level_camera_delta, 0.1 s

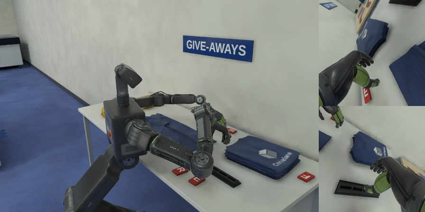R 289 661 1246, 1 100 1, 94 -1 34, 54, tips 15 12 124, 21 81 125, 4 82 125, -13 82 122, -27 84 109. L 360 740 1587, 28 95 12, -59 7 80, 55, tips 15 -12 124, 21 -82 126, 4 -82 126, -13 -83 122, -28 -84 110. Base. Camera 828, -1 34 94, 100 3 0

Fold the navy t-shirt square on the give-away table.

R500500500500500500501t500500500i500499500m500500500r500500500l500500500 L480496493493501515499t500500500i500499500m500500500r500500500l500500500 B500500500
